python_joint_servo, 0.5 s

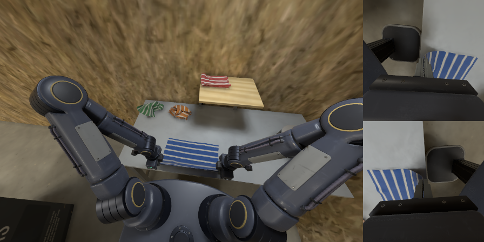R joints 11 33 15 144 -79 26 -10, 263 -173 93, 0 5 -100, -100 -1 0, 2. L joints 18 34 22 144 -83 29 -8, 261 178 92, 0 -5 -100, 100 0 0, 2. Torso joints 584. Base. Head 8 52. Camera 47 11 791, 61 9 -79, 14 -99 0
right.servo_j([0.193, 0.572, 0.262, 2.508, -1.384, 0.446, -0.183])
right.gripper.move(0.002)
left.servo_j([0.320, 0.586, 0.377, 2.517, -1.444, 0.509, -0.144])
left.gripper.move(0.002)
torso.move(0.584)
base.move(0.000, 0.000, 0.000)
head.move(0.140, 0.907)

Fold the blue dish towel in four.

right.servo_j([0.257, 0.548, 0.316, 2.437, -1.205, 0.485, -0.379])
right.gripper.move(0.000)
left.servo_j([0.347, 0.580, 0.431, 2.420, -1.254, 0.552, -0.352])
left.gripper.move(0.000)
head.move(0.138, 0.907)
